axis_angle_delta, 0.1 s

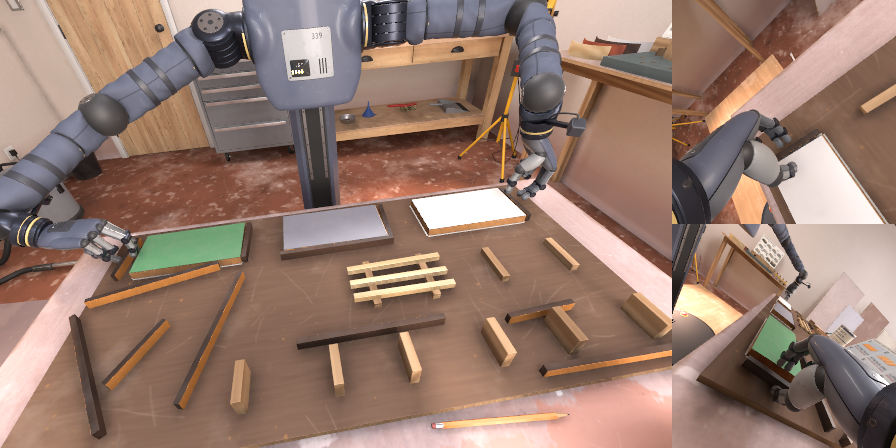R 462 -470 37, 0 43 -90, 0 90 43, 31, tips 15 24 124, 23 70 125, 6 70 125, -10 41 66, -22 40 59. L 455 445 59, 0 -43 -90, 1 -90 43, 31, tips 15 -24 124, 23 -70 126, 6 -69 125, -10 -40 66, -21 -39 60. Base. Camera 1009 -45 482, -78 7 -63, 14 99 -6

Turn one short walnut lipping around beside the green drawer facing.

right position: -0.2 1.0 -0.1; rotation: 0.58 0.00 0.82 0.5; gripper: 3.1; thumb: 0.0 0.0 0.0; index: 0.0 0.0 0.0; middle: 0.0 0.0 0.0; ring: 0.0 0.0 0.0; little: 0.1 0.0 0.0
left position: 0.0 0.0 0.0; gripper: 3.1; thumb: 0.0 0.0 0.1; index: 0.0 0.0 0.0; middle: 0.0 0.0 0.0; little: 0.0 0.0 0.0
base: 0.0 0.0 0.0
